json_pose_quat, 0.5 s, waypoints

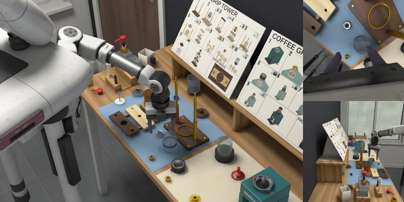R 613 -104 98, 0 0 -100, 65 -76 0, 73. Camera -439 -973 1329, 59 51 -62, 62 -78 -5
{"arm": {"position": [0.613, -0.104, 0.098], "rotation": [0.000, -0.938, -0.347, -0.002], "gripper": 0.073}}

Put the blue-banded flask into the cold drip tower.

{"arm": {"position": [0.628, -0.128, 0.098]}}
